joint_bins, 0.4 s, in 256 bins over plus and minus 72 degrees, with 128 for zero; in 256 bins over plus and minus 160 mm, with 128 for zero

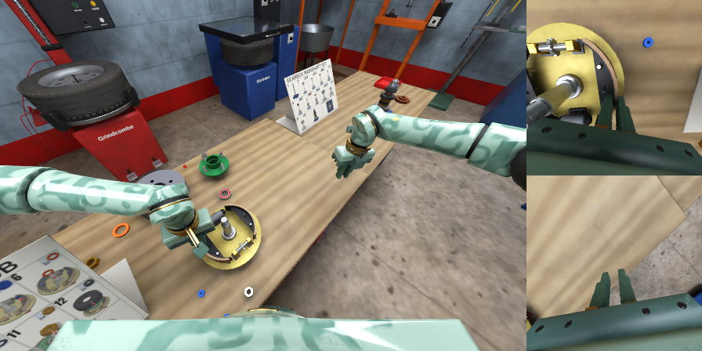R joints 89 43 -102 81 -118 87 4, 535 -283 107, 0 0 -100, 16 -99 0, 16. L joints 84 48 -111 131 -141 87 -90, 309 181 75, -1 -1 -100, -45 89 0, 8. Torso joints 371. Base. Head 0 50. Camera 132 0 584, 64 0 -77, 0 -100 0

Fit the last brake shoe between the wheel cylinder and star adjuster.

128 128 128 128 128 128 128 37 129 128 128 129 129 129 128 53 128 128 128 128 128 128
